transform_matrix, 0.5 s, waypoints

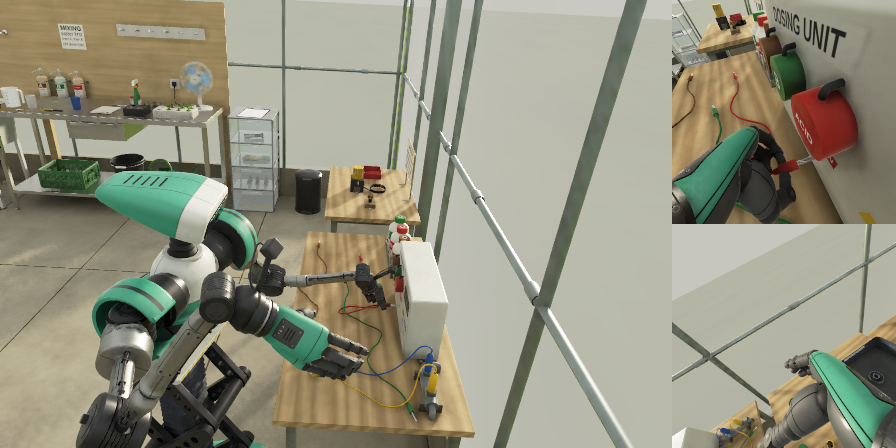R 522 -287 583, 27 78 -57, 89 -43 -17, 96, tips 15 -12 123, 21 106 124, 4 106 125, -13 107 122, -28 104 102. L 499 512 58, 45 -5 -89, 24 -95 18, 2, tips 18 -35 105, 19 -58 108, 6 -45 62, -10 -44 56, -22 -42 51. Base. Camera 679 -891 1111, -24 86 -45, 96 29 5
right matrix: 0.371 0.888 0.271 0.522 0.457 -0.429 0.779 -0.287 0.808 -0.165 -0.565 0.583; gripper: 0.096; thumb: 0.015 -0.012 0.123; index: 0.021 0.106 0.124; middle: 0.004 0.106 0.125; ring: -0.013 0.107 0.122; little: -0.028 0.104 0.102
left matrix: 0.858 0.244 0.452 0.499 0.298 -0.953 -0.051 0.512 0.418 0.179 -0.891 0.058; gripper: 0.002; thumb: 0.018 -0.035 0.105; index: 0.019 -0.058 0.108; middle: 0.006 -0.045 0.062; ring: -0.010 -0.044 0.056; little: -0.022 -0.042 0.051
base: 0.000 0.000 0.000

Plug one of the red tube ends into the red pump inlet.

left matrix: 0.858 0.244 0.452 0.508 0.298 -0.953 -0.051 0.515 0.418 0.178 -0.891 0.061; gripper: 0.000; thumb: 0.019 -0.048 0.098; index: 0.021 -0.043 0.099; ring: -0.010 -0.044 0.055
